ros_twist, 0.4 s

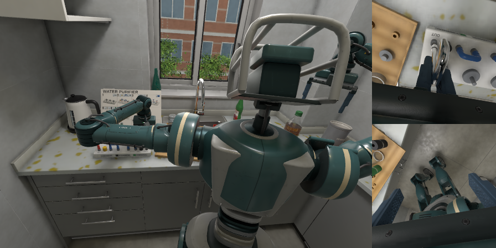R 281 -249 459, 0 0 -100, -48 -88 0, 110. L 312 487 133, 9 4 -100, -35 94 1, 9. Base. Camera -428 116 686, 85 17 -50, 24 -97 7

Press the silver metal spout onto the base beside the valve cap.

right_twist: {linear: {x: 0.000, y: 0.000, z: 0.000}, angular: {x: 0.00, y: 0.00, z: 0.00}}
right_gripper: {position: 0.110}
left_twist: {linear: {x: -0.001, y: -0.002, z: -0.019}, angular: {x: -0.01, y: 0.01, z: 0.00}}
left_gripper: {position: 0.000}
cmd_vel: {linear: {x: 0.000, y: 0.000}, angular: {z: 0.000}}
